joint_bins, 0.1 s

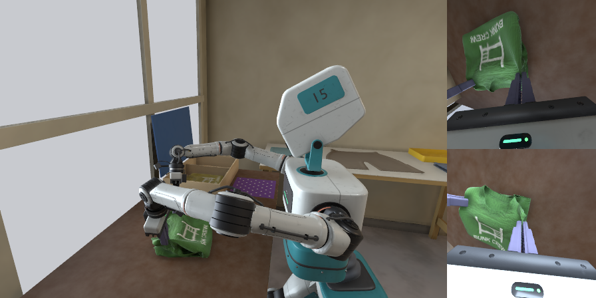R joints 104 21 -105 51 -53 83 12, 599 -113 82, -5 37 -93, 25 -89 -37, 3. L joints 115 25 -121 71 -45 66 32, 574 94 81, 5 -37 -93, 2 93 -37, 4. Torso joints 203. Base. Camera 281 815 631, 11 -96 -27, -99 -12 0

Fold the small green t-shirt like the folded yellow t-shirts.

130 134 131 137 128 127 120 0 131 134 131 136 126 127 120 0 128 128 128 128
